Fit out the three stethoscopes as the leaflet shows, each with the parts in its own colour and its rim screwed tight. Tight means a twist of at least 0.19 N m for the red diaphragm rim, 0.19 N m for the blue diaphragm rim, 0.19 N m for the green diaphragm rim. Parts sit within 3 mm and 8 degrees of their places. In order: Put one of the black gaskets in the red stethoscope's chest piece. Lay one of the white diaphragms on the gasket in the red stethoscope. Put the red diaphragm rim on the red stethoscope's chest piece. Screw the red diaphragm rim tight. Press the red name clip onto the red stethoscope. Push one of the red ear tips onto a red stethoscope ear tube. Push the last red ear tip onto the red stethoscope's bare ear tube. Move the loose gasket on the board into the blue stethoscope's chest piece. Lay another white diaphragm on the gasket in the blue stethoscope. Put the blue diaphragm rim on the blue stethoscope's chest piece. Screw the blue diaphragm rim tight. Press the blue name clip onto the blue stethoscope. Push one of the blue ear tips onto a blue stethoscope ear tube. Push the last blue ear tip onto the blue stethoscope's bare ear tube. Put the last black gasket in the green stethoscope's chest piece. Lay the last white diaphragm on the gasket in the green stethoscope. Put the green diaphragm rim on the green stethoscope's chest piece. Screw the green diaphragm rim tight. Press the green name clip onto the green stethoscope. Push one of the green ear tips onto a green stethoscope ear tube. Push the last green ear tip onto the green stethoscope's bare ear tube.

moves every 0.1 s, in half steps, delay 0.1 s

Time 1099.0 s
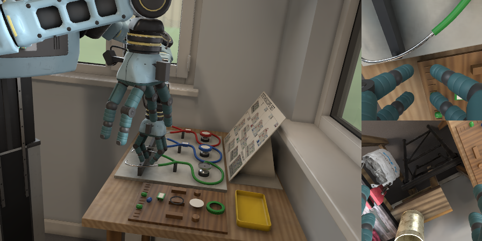C518 R489548376500600501556499583112t519434631i519566631m481566631r481434631e416513358 L486612472494599486595501468017t519517631i519483631m481483631r481518631e481523550

L513524369458514513500
L515528372458512513500
L512532389464510511500
L508538411473506507500
L503534442482502503500
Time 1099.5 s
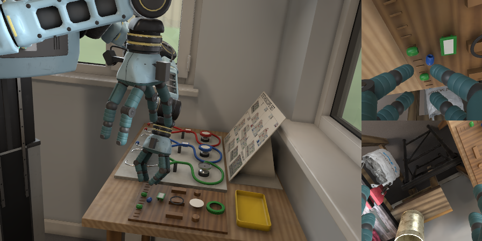C518 R489548376500600501556499583112t519434631i519566631m481566631r481434631e416513358 L489617446483591462591500459017t519517631i519483631m481483631r481518631e485533537

L500522468
hold
hold
L497502500
L497502500500500500500
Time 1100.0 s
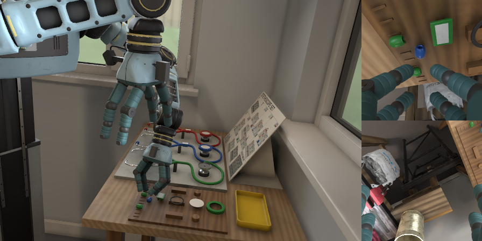C518 R488548376500600501556499583112t519434631i519566631m481566631r481434631e416513358 L490620440482588457591499459017t519517631i519483631m481483631r481518631e485538533

hold
hold
L496506501
L494514502500502500500
L495520503500504500500
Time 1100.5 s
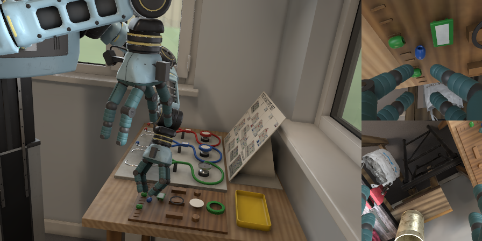C518 R489548376500600501556499583112t519434631i519566631m481566631r481434631e416513358 L489621440482588457591499459017t519517631i519483631m481483631r481518631e485538532

L495522503
L497516502
hold
hold
hold
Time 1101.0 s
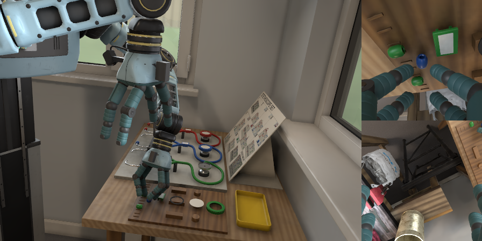C518 R489548376500600501556499583112t519434631i519566631m481566631r481434631e416513358 L489625441481588457590499457017t519517631i519483631m481483631r481518631e485539532

L497500500
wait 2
L497506500
L497512500
L497516500
L498516501
hold
